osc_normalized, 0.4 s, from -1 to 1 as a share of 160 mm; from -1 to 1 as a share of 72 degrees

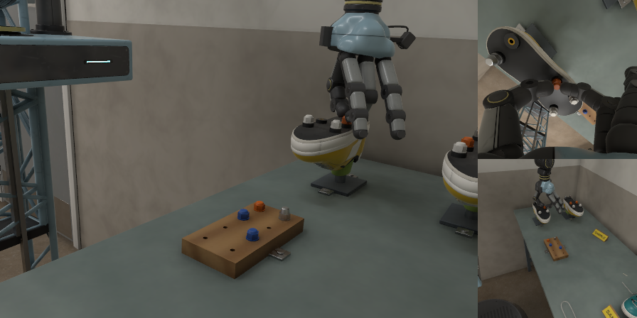R 595 343 952, 0 0 -100, 68 -73 0, 9, tips 0 -18 158, 30 114 165, 0 14 160, -30 114 165. Camera 819 -349 1083, -52 80 -30, 83 55 6

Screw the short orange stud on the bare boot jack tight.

[-0.003, -0.001, -0.002, 0.006, 0.001, -0.598, 1.00, 0.000, 0.000, 0.000, 0.000, -0.061, 0.037, 0.000, 0.000, 0.000, 0.000, -0.060, 0.037]
